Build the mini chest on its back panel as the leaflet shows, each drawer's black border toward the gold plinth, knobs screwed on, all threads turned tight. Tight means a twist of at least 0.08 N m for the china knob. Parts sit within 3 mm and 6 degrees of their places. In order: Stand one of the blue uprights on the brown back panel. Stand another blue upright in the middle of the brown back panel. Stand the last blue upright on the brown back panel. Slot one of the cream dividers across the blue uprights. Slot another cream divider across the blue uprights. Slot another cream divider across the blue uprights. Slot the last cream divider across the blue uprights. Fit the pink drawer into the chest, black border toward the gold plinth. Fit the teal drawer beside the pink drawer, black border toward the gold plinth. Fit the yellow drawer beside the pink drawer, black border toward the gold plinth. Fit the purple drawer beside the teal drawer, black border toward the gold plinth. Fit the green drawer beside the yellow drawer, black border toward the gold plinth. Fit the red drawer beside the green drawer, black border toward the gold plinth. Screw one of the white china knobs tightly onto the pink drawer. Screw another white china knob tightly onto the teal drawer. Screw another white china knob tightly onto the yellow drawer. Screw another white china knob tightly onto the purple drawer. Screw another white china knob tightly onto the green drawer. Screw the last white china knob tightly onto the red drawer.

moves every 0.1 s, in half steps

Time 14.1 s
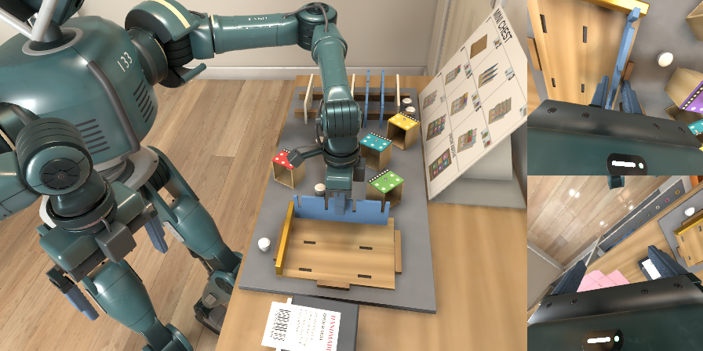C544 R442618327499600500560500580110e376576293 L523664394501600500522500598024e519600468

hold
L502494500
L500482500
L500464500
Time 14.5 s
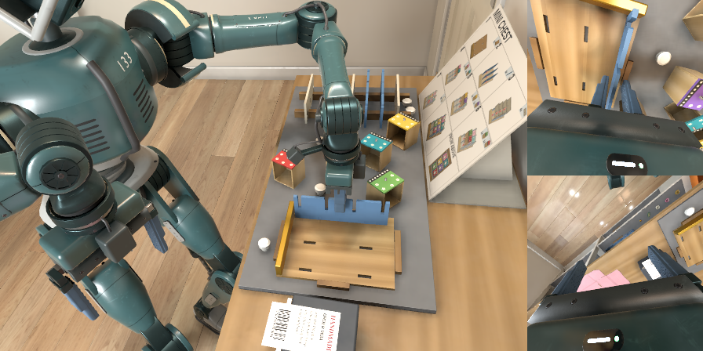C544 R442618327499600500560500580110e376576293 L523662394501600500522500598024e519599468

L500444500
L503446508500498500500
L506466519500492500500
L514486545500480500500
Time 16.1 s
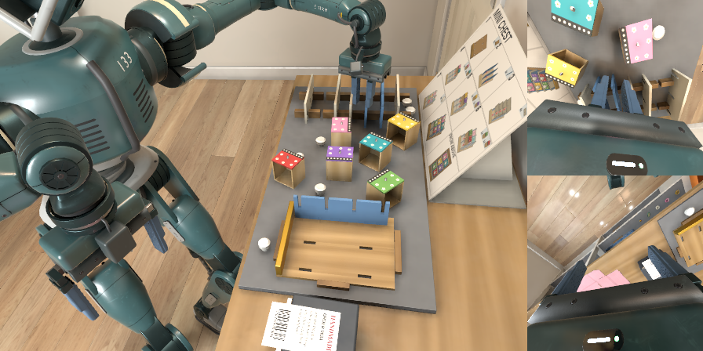C544 R442618327499600500560500580110e376576293 L547653471500600501417499555024e492595519

L537500616502448500500
L533500605502454500500
L527502587502462500500
L520502560500472500500
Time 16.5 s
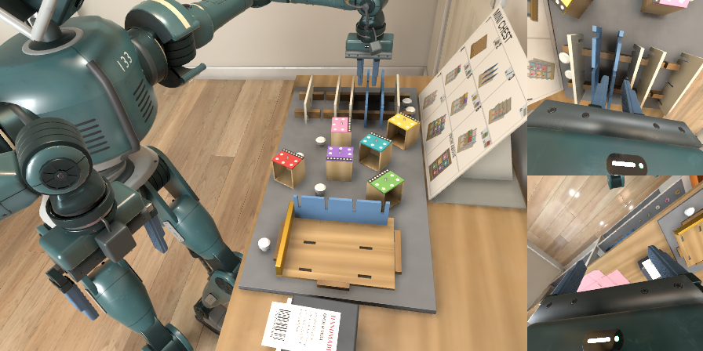C544 R442618327499600500560500580110e376576293 L553653493499600501403499526024e487594523

L510500531500486500500
L503500512
hold
hold
hold
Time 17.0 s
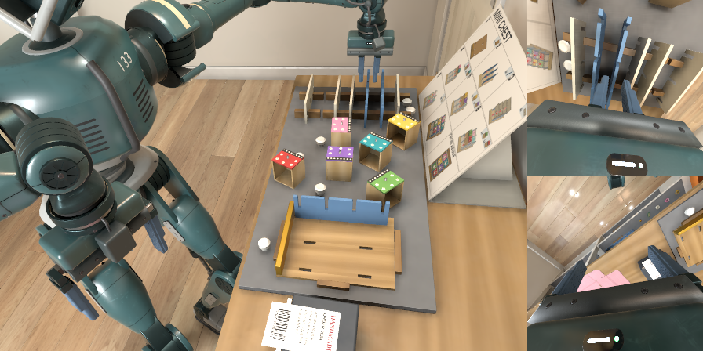C544 R442618327499600500560500580110e376576293 L554653495499600501402499522024e486594524

L500500500500498500500
hold
hold
hold
L500508502
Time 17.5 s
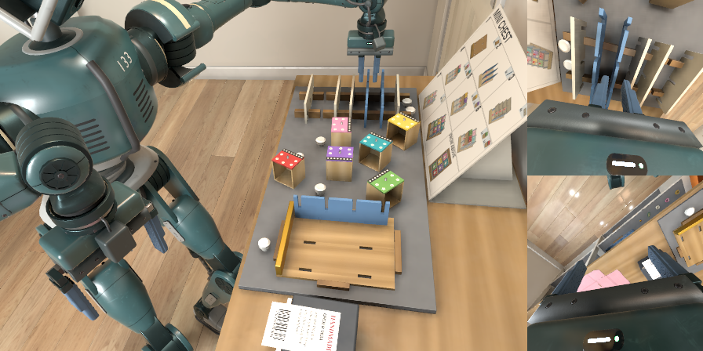C544 R442618327499600500560500580110e376576293 L554653495499600501402499521024e486594524

L500518502
L500536502
L502548500
L500540500
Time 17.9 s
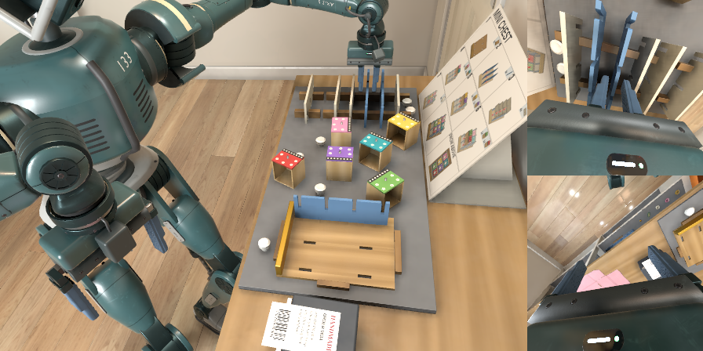C544 R442618327499600500560500580110e376576293 L554661496499600501402499521024e487594523

L500524500500500498500
L500510500
hold
hold
L500500500500498500476
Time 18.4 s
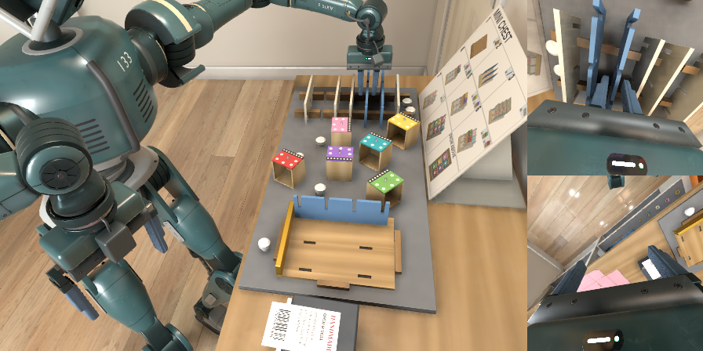C544 R442618327499600500560500580110e376576293 L554663496500600501402500521024e487594523

hold
hold
hold
hold
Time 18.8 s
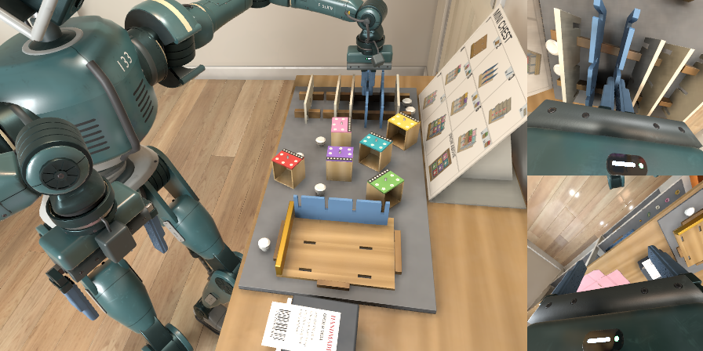C544 R442618327499600500560500580110e376576293 L554663496500600501402500520005e487594523

hold
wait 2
L500490500
L500474500
L500444500
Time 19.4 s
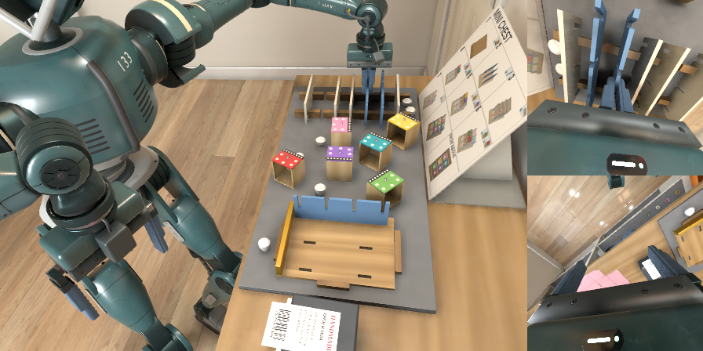C544 R442618327499600500560500580110e376576293 L554661496500600501402500521005e486594523

L500418500
L498410500
L498418498502502502500
L497444488500506502500
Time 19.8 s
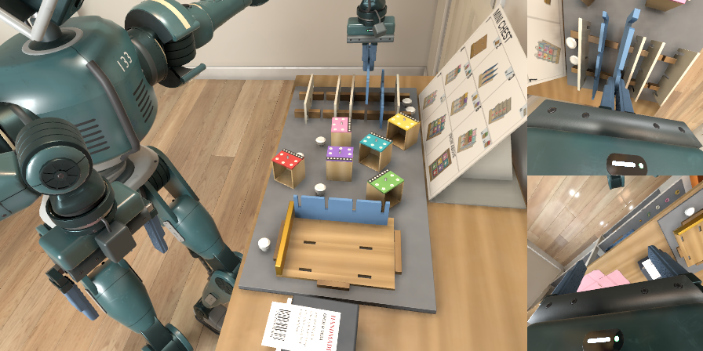C544 R442618327499600500560500580110e376576293 L554643496500600502402499521005e486593524

L493472473500512500500
L485490441500522500500
L475498412500532500500
L468500393500540500500
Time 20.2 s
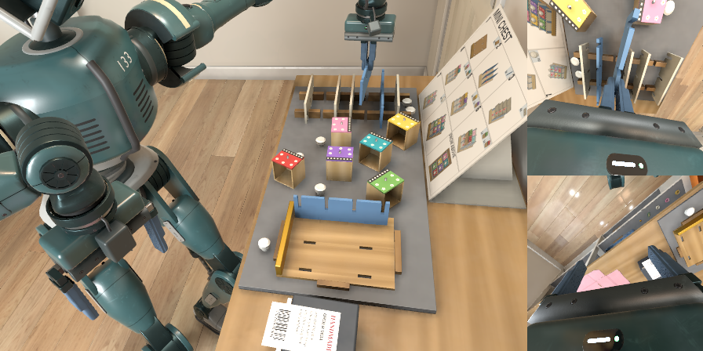C544 R442618327499600500560500580110e376576293 L551639483500600502407499536005e488593522

L465500385500544500500
L463500380498546500500
L465500379498548500500
L465500379500546500500
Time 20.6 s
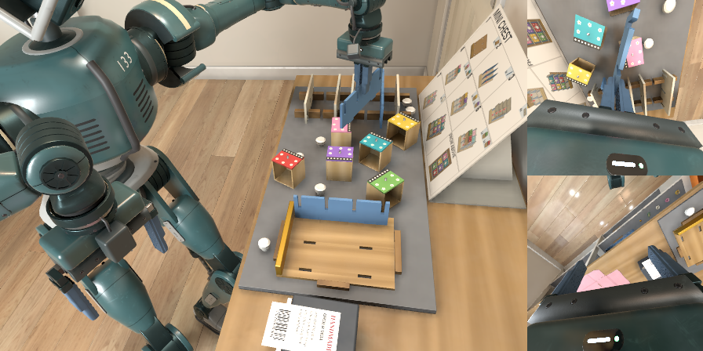C544 R442618327499600500560500580110e376576293 L544639461501600501422500562005e497594515

L465500379500546500500e555502441
L465500379498546500500e554498433
L465498381498546500500e553498427
L463500382500546500500
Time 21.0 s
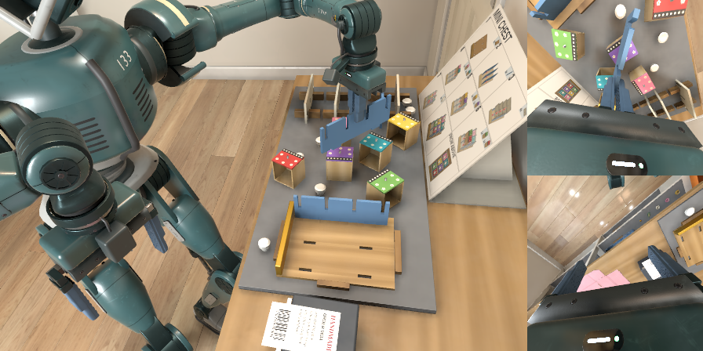C544 R442618327499600500560500580110e376576293 L537639435501600501448500586005e509595500

L465498379500546500500
L465498379498546500500
L465500381498546500500
L465500381498546500500
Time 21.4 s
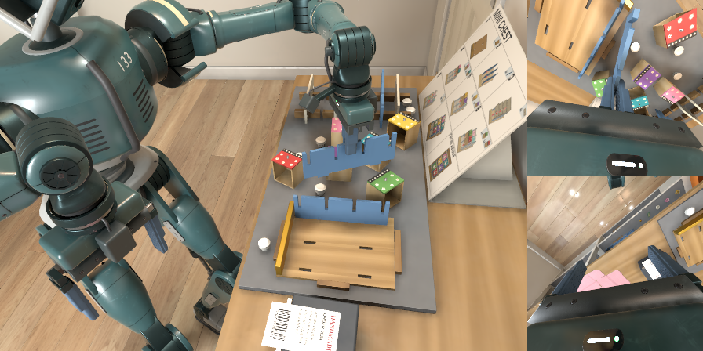C544 R442618327499600500560500580110e376576293 L528639405501600500486500599005e518596478

L463500384500546500500
L466500393500540500500
L473500411498534500500
L485510441498524498500
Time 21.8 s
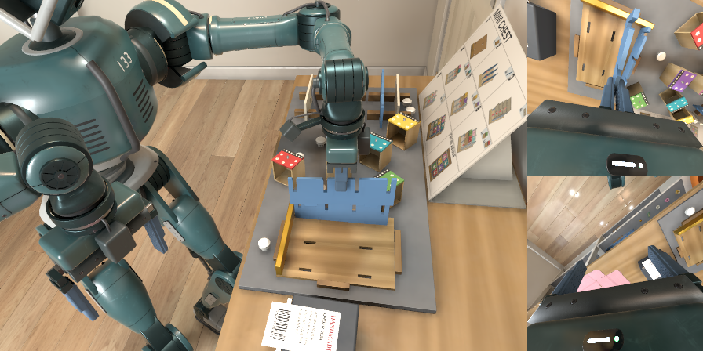C544 R442618327499600500560500580110e376576293 L521639382500600500517500599005e520596455

L492524471498512498500e499500474
L497548488e499512492
L499568496
L500578500
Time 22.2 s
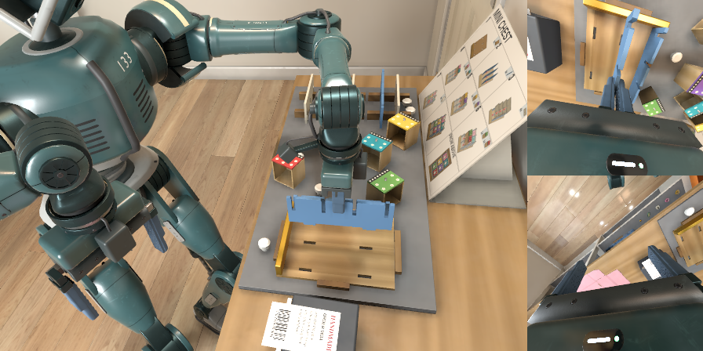C544 R442618327499600500560500580110e376576293 L520649378501600500522500598005e519599452

L500574502500500500500
L500548500
L500526500
hold
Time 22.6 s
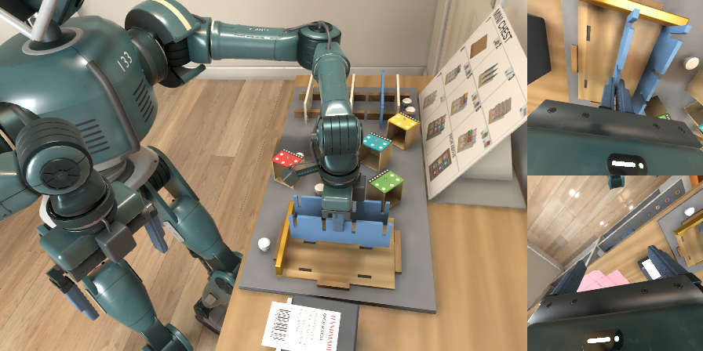C544 R442618327499600500560500580110e376576293 L520660378501600500522500598005e519604452

hold
L500500500
L500500500
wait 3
L498500502
L498502502
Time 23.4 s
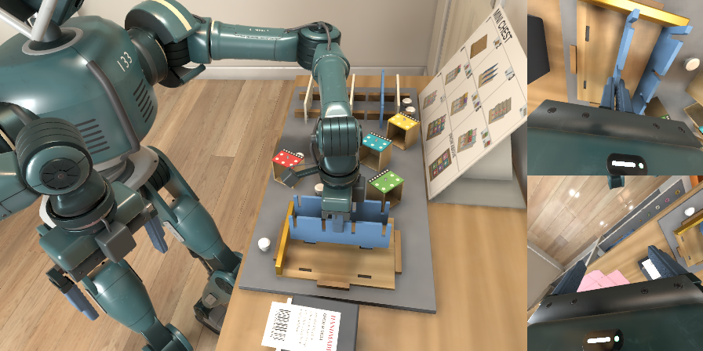C544 R442618327499600500560500580110e376576293 L520661378501600500522500598005e519604452

L498504502
L498504502
L498506500
L500508500
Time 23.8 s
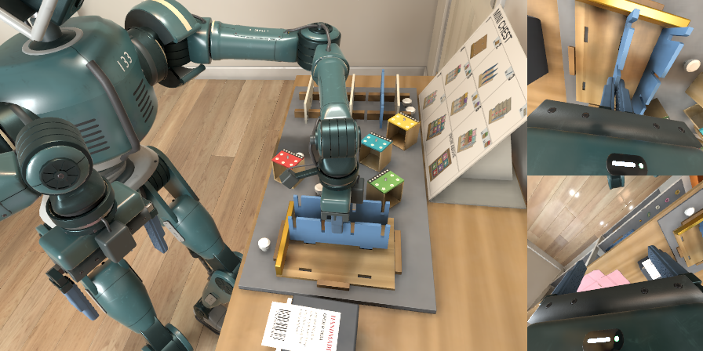C544 R442618327499600500560500580110e376576293 L520662378501600500522500598005e519605453

L500510500
L500508500
L500506500
hold
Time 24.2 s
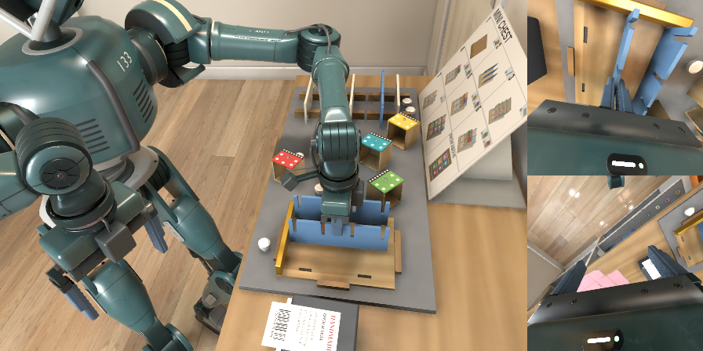C544 R442618327499600500560500580110e376576293 L520663378500600500522500598005e519605453

hold
L500504500500500500519
hold
L500502500500500498500
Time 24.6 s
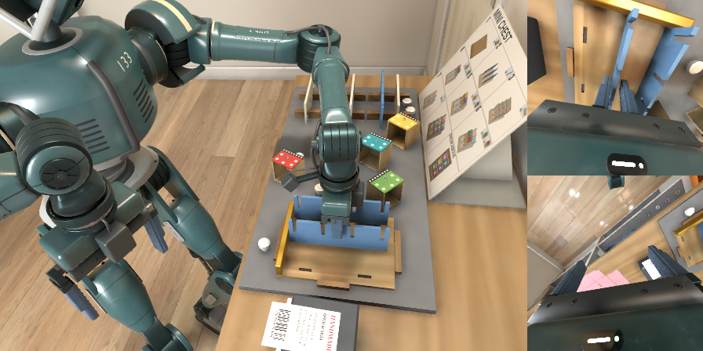C544 R442618327499600500560500580110e376576293 L520664378500600500522500598022e519606453

hold
hold
hold
L500492500
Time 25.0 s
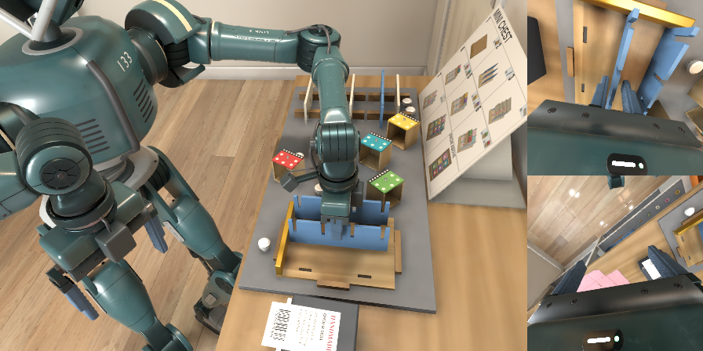C544 R442618327499600500560500580110e376576293 L520664378501600500522500598024e519606453

L500480500
L500464500
L500446500
L503446510500498500500
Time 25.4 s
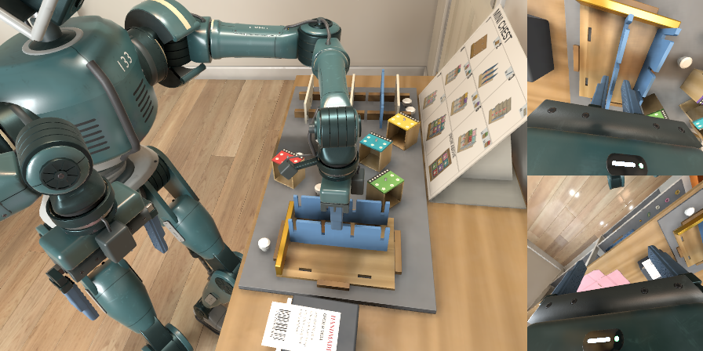C544 R442618327499600500560500580110e376576293 L520655378501600499522501598024e519602453

L509468523500492500500
L520490548500480502500
L532498579500468502500
L541500602502460500500
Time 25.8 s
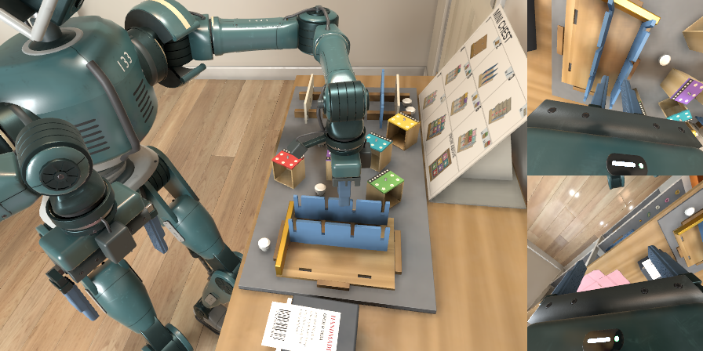C544 R442618327499600501560500580110e376576293 L524652389500600499508500600024e519600463

L545502613502456500500
L547502617500454500500
L547502619500452500500
L547500619500452502500
